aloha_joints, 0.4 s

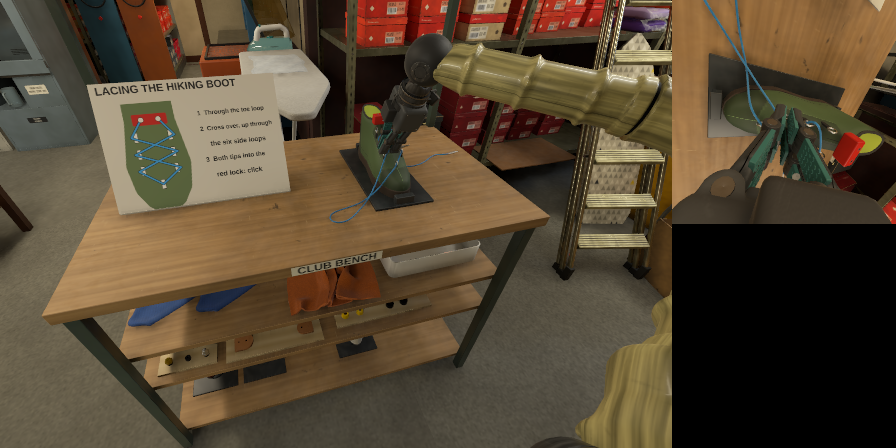R joints 126 67 67 109 -90 -75 -43, 757 -411 131, 43 1 -90, 90 -12 43, 5. Torso joints 412. Camera 130 -32 471, 72 -27 -63, -36 -93 0
[2.201, 1.174, 1.162, 1.897, -1.574, -1.314, -0.743, 0.05, 0.412]

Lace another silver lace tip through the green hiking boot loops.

[2.197, 1.192, 1.166, 1.855, -1.584, -1.375, -0.555, 0.00, 0.412]
